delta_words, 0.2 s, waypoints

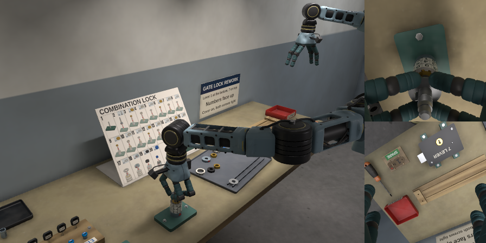R 554 281 1377, 0 100 0, -95 0 -30, 112, tips 19 -66 131, 19 66 131, -19 66 131, -19 -66 131. L -7 585 771, 1 100 0, -54 0 84, 6, tips 18 11 108, 19 -12 108, -19 -12 109, -19 12 108. Base. Camera 660, 1 39 92, 100 -2 0

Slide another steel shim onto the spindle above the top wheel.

R left 3 tipaway 0 L left 1 down 21 away 1 tipaway 0 close 6t500497498i500506497m500506497r500494496 B500500500
